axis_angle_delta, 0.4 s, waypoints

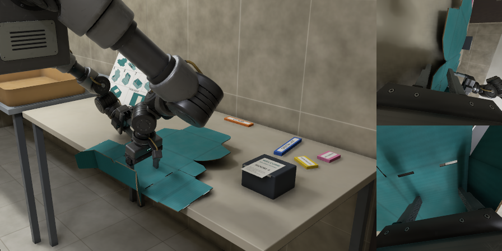R 401 -50 800, 13 26 -96, -99 -1 -14, 90. L 551 187 817, 9 -88 -47, -13 -47 87, 40. Base. Camera -260 -966 1353, 64 69 -34, 73 -68 0

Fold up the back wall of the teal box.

right position: 0.0 -0.1 -0.6; rotation: -0.24 -0.97 0.00 0.6; gripper: 9.0
left position: 0.2 -6.4 -0.1; rotation: 0.24 0.97 0.02 0.1
base: 0.0 0.0 0.0
